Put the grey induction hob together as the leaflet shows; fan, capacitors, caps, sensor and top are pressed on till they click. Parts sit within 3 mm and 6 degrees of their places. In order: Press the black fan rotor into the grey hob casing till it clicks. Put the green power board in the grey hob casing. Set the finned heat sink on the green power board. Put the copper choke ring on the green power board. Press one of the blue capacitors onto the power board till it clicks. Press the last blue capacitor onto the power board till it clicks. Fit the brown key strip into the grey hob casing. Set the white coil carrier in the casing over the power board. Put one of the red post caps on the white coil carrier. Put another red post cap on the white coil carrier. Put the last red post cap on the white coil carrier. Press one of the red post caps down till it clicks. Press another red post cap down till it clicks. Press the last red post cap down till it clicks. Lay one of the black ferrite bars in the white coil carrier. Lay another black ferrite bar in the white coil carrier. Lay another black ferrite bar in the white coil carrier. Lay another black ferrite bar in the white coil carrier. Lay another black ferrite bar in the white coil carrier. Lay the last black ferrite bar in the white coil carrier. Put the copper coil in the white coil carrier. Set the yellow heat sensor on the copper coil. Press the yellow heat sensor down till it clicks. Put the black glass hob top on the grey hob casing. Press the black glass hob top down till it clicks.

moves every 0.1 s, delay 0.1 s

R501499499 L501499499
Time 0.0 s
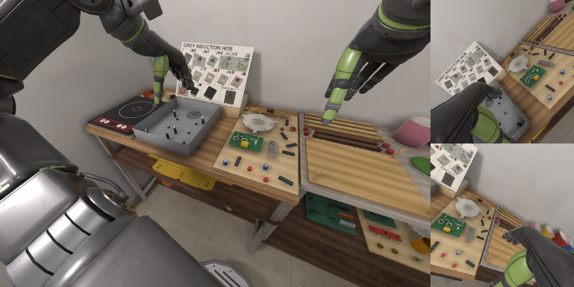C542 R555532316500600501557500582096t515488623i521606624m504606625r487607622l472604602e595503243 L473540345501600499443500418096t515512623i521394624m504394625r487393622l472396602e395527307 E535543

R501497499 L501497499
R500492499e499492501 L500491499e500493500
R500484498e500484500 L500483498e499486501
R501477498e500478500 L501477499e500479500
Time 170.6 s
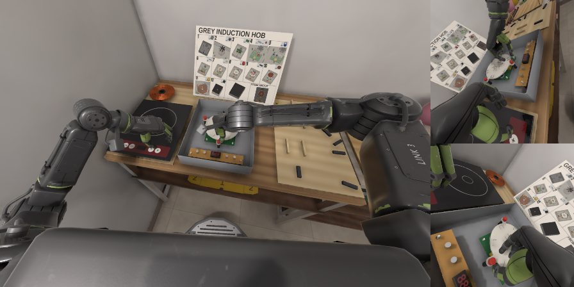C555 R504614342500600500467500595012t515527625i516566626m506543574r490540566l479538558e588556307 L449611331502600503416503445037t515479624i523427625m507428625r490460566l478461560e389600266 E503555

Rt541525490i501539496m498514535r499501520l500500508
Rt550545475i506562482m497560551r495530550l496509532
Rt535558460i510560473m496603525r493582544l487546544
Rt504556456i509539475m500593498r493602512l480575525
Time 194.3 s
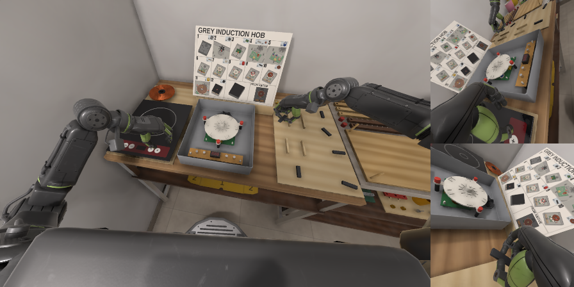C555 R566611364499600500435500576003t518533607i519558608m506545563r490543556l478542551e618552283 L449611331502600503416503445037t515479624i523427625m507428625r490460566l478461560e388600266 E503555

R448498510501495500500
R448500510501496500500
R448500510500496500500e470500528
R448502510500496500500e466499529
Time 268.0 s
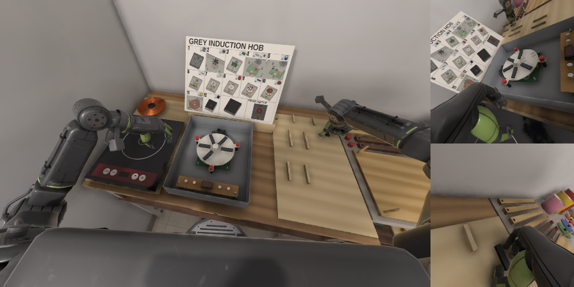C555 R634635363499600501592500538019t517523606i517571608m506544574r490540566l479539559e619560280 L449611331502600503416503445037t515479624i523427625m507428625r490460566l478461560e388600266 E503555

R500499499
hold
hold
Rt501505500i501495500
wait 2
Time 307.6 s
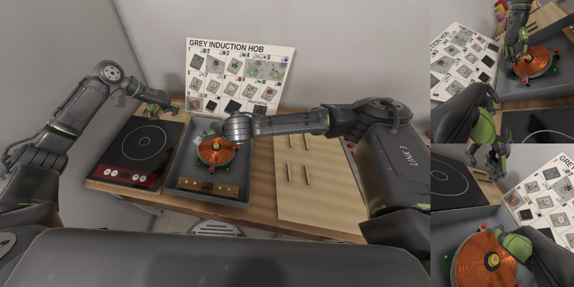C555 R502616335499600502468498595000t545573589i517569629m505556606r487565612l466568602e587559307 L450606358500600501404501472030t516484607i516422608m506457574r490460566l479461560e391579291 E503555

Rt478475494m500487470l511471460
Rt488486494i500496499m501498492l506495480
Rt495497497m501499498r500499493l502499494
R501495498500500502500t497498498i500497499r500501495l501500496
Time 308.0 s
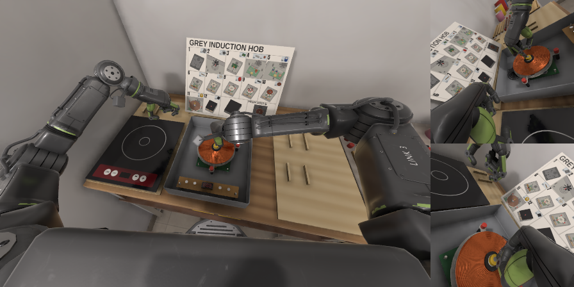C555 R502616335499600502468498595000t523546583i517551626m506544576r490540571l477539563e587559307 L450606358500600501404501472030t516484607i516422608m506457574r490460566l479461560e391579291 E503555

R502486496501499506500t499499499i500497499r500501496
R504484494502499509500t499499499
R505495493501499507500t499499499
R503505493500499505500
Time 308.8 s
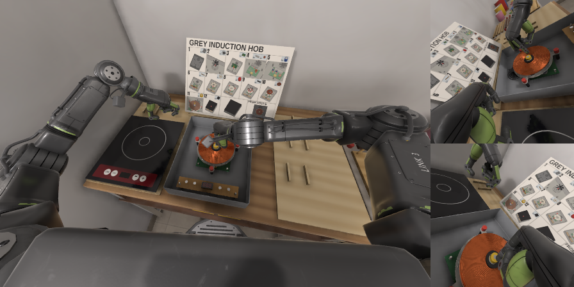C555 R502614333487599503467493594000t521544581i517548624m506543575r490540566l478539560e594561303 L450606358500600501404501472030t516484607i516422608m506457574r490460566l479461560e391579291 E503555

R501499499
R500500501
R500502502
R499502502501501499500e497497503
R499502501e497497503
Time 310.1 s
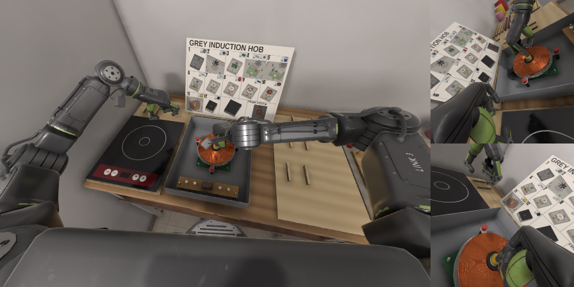C555 R502617335487599505467491594000t521544581i518546624m506543575r490540566l478539560e593562304 L450606358500600501404501472030t516484607i516422608m506457574r490460566l479461560e391579291 E503555

R502513497
R502515496i499504502
R502517496
R502519495i499506502
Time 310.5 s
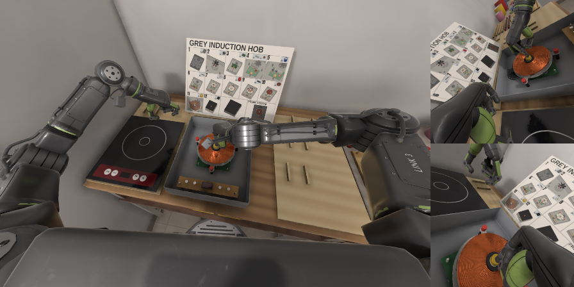C555 R501617336486599506467490594000t521544581i518544623m506543575r490540566l478539560e593563304 L450606358500600501404501472030t516484607i516422608m506457574r490460566l479461560e391579292 E503555

R501499499500500500500i499508503
R501499499
hold
Ri500499500
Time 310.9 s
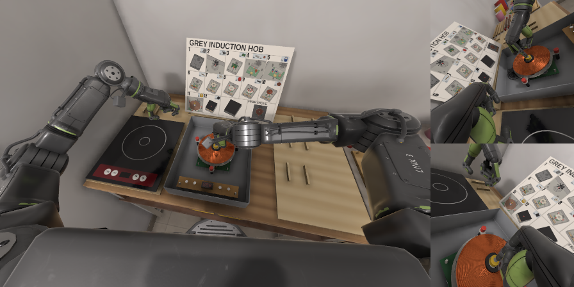C555 R502617336486599506467490594000t521544581i517549625m506543575r490540566l478539560e593563303 L450606358500600501404501472030t516484607i516422608m506456574r490460566l479461560e391579291 E503555

hold
hold
R507492494499497500500i500499500
R516483490499493500500i500498499
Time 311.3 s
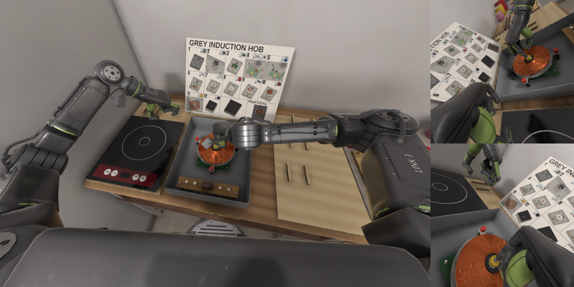C555 R502617336486599506467490594000t521544581i517550625m506543575r490540566l478539560e595563303 L450606358500600501404501472030t516484607i516422608m506457574r490460566l479461560e391579291 E503555

R527483486500490500500
R534490482499487499500e538482474
R537495481499485499500
R536497482499485499500i500502501
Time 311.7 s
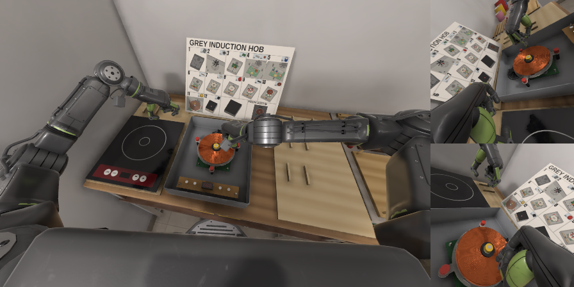C555 R514611329487599502452491587000t521544581i518545624m506543575r490540566l478539560e610556292 L450606358500600501404501472030t516484607i516422608m506457574r490460566l479461560e391579291 E503555

R535499482499486499500
R533500483499488499500
R523505487499492500500
R512509492
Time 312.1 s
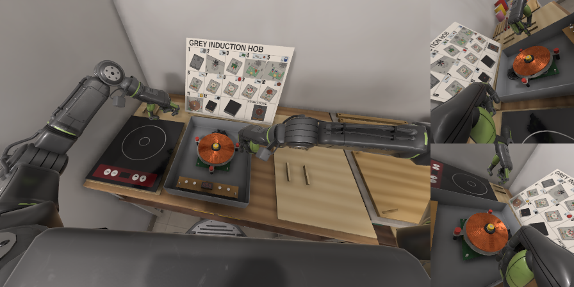C555 R528612322487599499436493577000t521544581i518547624m506543575r490540566l478539560e621553278 L450606358500600501404501472030t516484607i516422608m506457574r490460566l479461560e391579291 E503555

R505508497
hold
hold
hold
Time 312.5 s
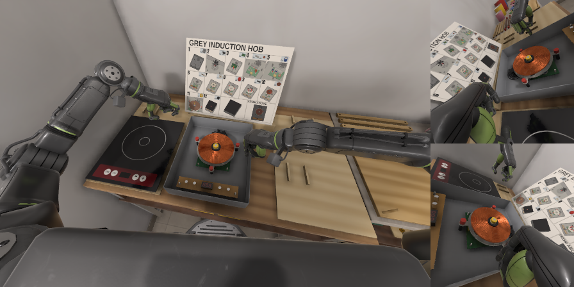C555 R530614321487599498435493576000t521544581i518547624m506543575r490540566l478539560e622553277 L450606358500600501404501472030t516484607i516422608m506457574r490460566l479461560e391579291 E503555

hold
hold
R500503499
R501508499
R501511499500499500500
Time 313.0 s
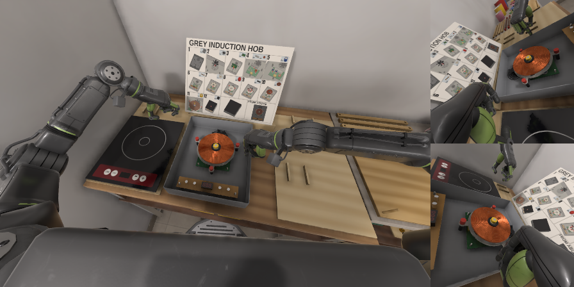C555 R530615321487599498435493576000t521544581i518547624m506543575r490540566l478539560e622554277 L450606358500600501404501472030t516484607i516422608m506457574r490460566l479461560e391579291 E503555

R501511499501499500500
R501511499
R502510499
R506505498
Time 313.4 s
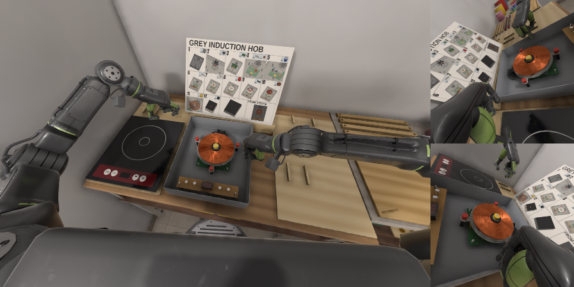C555 R530621321487599499434493575000t521544581i518547624m506543575r490540566l478539560e622557277 L450606358500600501404501472030t516484607i516422608m506457574r490460566l479461560e391579291 E503555

R510501497
R512499497e507493490
R513499497
R514500497
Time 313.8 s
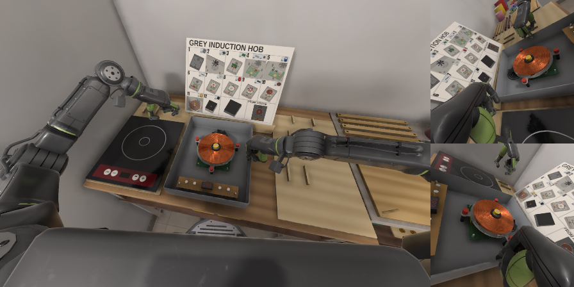C555 R533622321487599499434492575000t521544581i517550625m506543575r490540566l478539560e624556274 L450606358500600501404501472030t516484607i516422608m506457574r490460566l479461560e391579291 E503555

R516500498
R517500498i500494498
R519501498
R517501497i500492498
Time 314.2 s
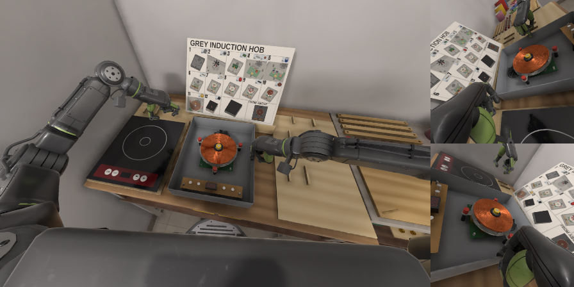C555 R538621320487599499434492575000t521544581i517555627m506543575r490540566l478539560e627555269 L450606358501600501404501472030t516484607i516422608m506457574r490460566l479461560e392579291 E503555

R514500497i500491497
R503500499i501490497
R492500501i501491497
R490498501i501491497
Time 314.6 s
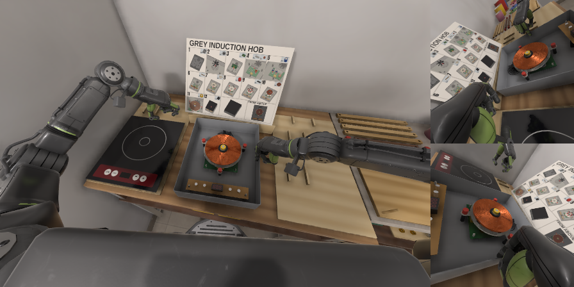C555 R541622319487599499434492575000t521544581i517550625m506543575r490540566l478539560e627555267 L450606358500600501404501472030t516484607i516422608m506457574r490460566l479461560e391579291 E503555

R493496501i501495498
Ri500501501
Ri499504501
R500498498
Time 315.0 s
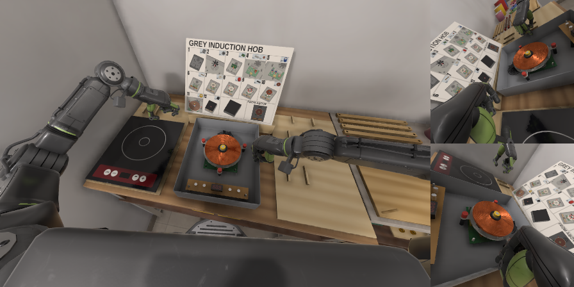C555 R538621320487599499434493575000t521544581i518544623m506543575r490540566l478539560e626555269 L450606358500600501404500472030t516484607i516422608m506457574r490460566l479461560e391579291 E503555

Ri500502501
R500497499
R500489499
R499479500
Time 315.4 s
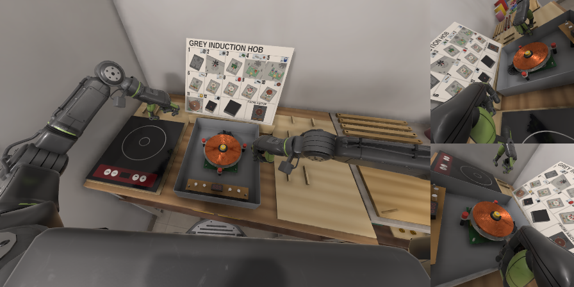C555 R538621320487599499434492575000t521544581i518546624m506543575r490540566l478539560e626555269 L450606358500600501404501472030t516484607i516422608m506457574r490460566l479461560e391579291 E503555

R497475500
R495479500
R496488499
R498495499
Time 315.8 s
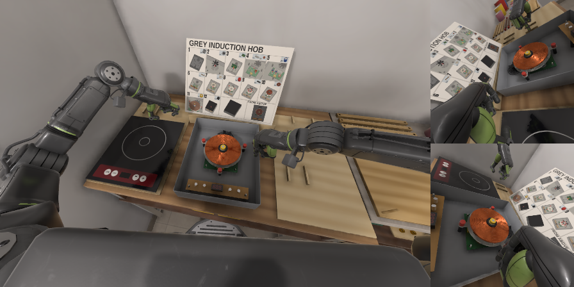C555 R537612320487599499434492575000t521544581i518547624m506543575r490540566l478539560e627551269 L450606358500600501404501472030t516484607i516422608m506457574r490460566l479461560e391579291 E503555

hold
hold
R500499499 L501499499
L503499501 B499500503
L506499503500501500500 B498500506
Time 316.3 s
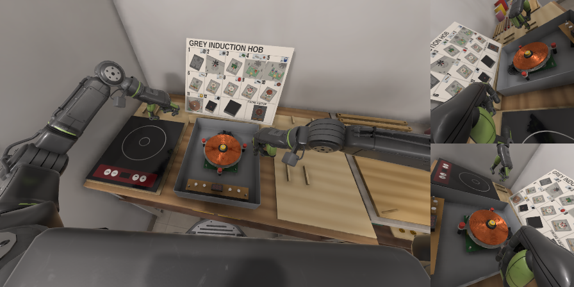C555 R537611320487599499434492575000t521544581i518547624m506543575r490540566l478539560e626551269 L450606358500600501404501472030t516484607i516422608m506457574r490460566l479461560e391580291 E503555

L508499504500502500500 B497500509
L511499506500503500500 B497501511
L513499508500503500500 B496501513
L515499509500503500500 B495501516
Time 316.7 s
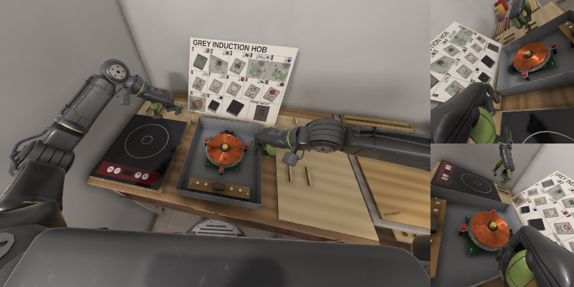C555 R537611320487599499434492575000t521544581i518547624m506543575r490540566l478539560e626551269 L454606360500600501403500475030t516484607i516422608m506456574r490460566l479461560e394580295 E503555

L517499509501503500500 B494500518
L520498510501504500500 B494500520
L522499511500504500500 B494501521
L523499511500504500500 B493501522
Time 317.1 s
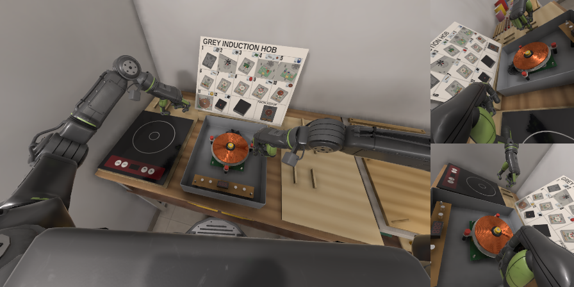C555 R537611320487599499434492575000t521544581i518547624m506543575r490540566l478539560e626551270 L463606366500600501402500481030t516484607i516422608m506456574r490460566l479461560e403579301 E503555

L522499511500505500500 B493501522
L523498511501505500500 B493501523
L523498510501504500500 B493501523
L523499510500504499500 B493501523
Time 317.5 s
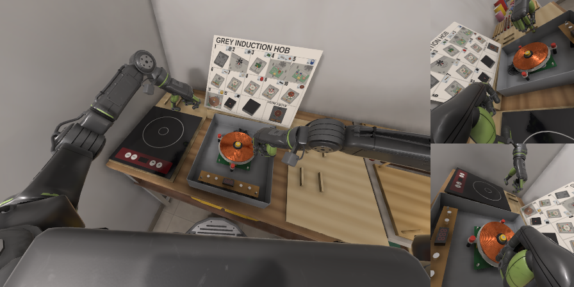C555 R537611320487599499434493575000t521544581i518547624m506543575r490540566l478539560e626551269 L471606370500600501401500487030t516484607i516422608m506456574r490460566l479461560e411578307 E503555

L523499509500504499500 B493501522
L521499508500504500500 B494500520
L519499507501504500500 B494500519
L518499506501504500500 B495501517
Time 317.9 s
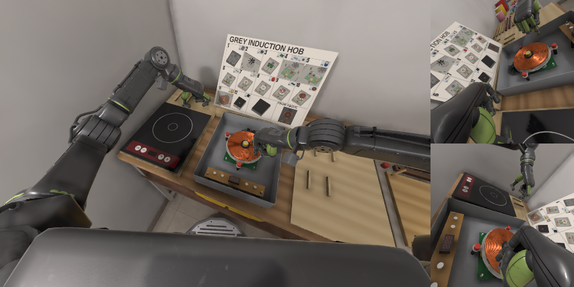C555 R537611320487599499434493575000t521544581i518547624m506543575r490540566l478539560e626551269 L481606374501600500400501493030t516484607i516422608m506456574r490460566l479461560e421576312 E503555

L516499505500503500500 B495501515
L513498504500502500500 B496500513
L510499503501502500500 B497500511
L508498501 B498500508
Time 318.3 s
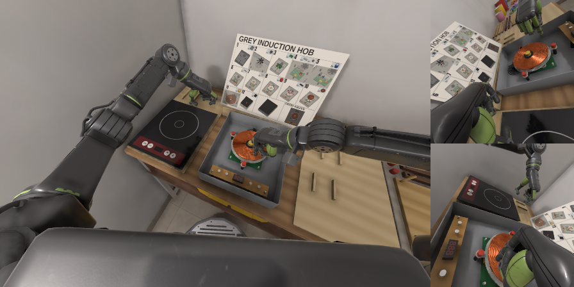C555 R537611320487599499434492575000t521544581i518547624m506543575r490540566l478539560e626551269 L489606377500600500400500498030t516484607i516422608m506456574r490460566l479461560e430573315 E503555

L504499500 B498500504
L501499500
hold
hold
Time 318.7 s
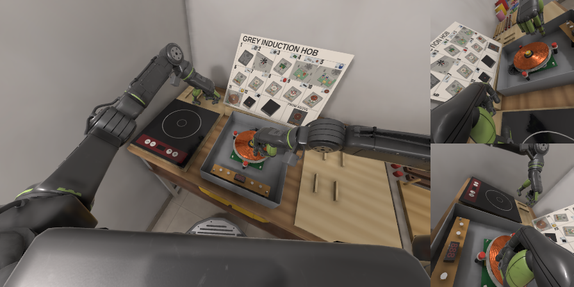C555 R537611320487599499434492575000t521544581i518547624m506543575r490540566l478539560e626551269 L491606378500600501400500499030t516484607i516422608m506456574r490460566l479461560e431573316 E503555

hold
Lt500500501i500499502m500500501
Lt501504508i500494510m500499512r500501505l500501501
Lt501514515i502483516m499490532r500500523l501503513
Lt499523515i504478514m498462547r498477549l499491537
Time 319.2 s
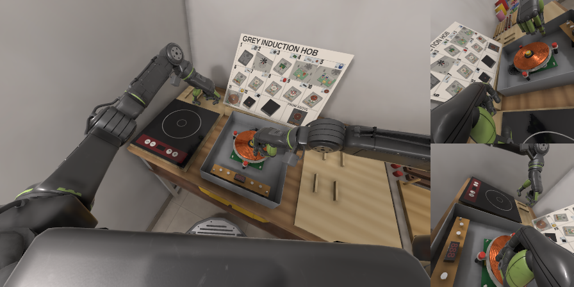C555 R537611320487599499434492575000t521544581i518547624m506543575r490540566l478539560e626551269 L491606378500600501400500499038t517488615i516414618m506456587r490462573l479463563e431573316 E503555

Lt499523508m498441538r497444550l494458547
Li504493501m499454520r498441532l491437531
Lt499507499i502496499m500472503r500458508l494447508
Lm500488499r500478498l499473495
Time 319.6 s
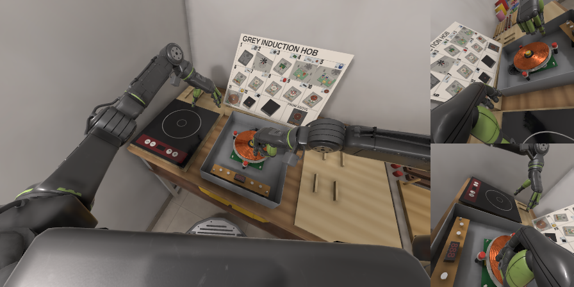C555 R537611320487599499434492575000t521544581i518547624m506543575r490540566l478539560e626551268 L491606378500600501400500499096t516511623i520398626m504401626r487404623l472408608e431573316 E503555

Ll501489495
Lm500496500l500494497
Rt500500502i499504501 Lr500498500l500496498
Rt499499516i498518504m499501511r500499505l500499501
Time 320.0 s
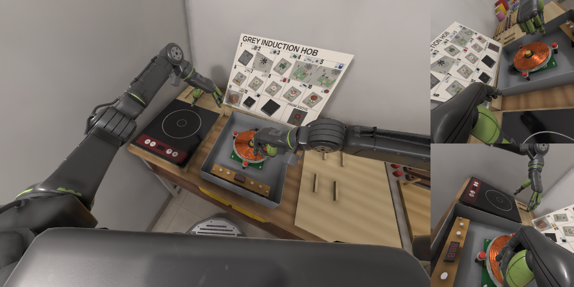C555 R537611320487599499434492575000t521544581i518547624m506543575r490540566l478539560e626551269 L491606378500600501400500499096t515512623i521394624m504394625r487394621l472397603e431573316 E503555

Rt497482537i498536504m498510531r499501525l501497514
Rt495454541i502551500m498538547r498527551l499510538
Rt496449527i503540498m498560539r498554551l494542547
Rt498462509i505530495m499546521r498564530l493563530
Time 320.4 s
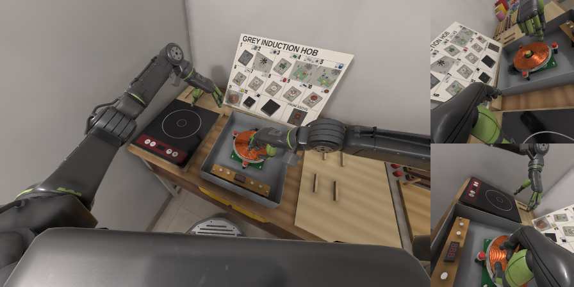C555 R537611320487599499434492575060t516508625i518591628m504575622r488561616l476547598e626551269 L491606378500600501400500499096t515512623i521394624m504394625r487393622l472396602e431573316 E503555

Rt499481498m500528502r500538507l496556506
Rt499492498m500512499r500519498l500525495
Rr500508498l500511495
hold
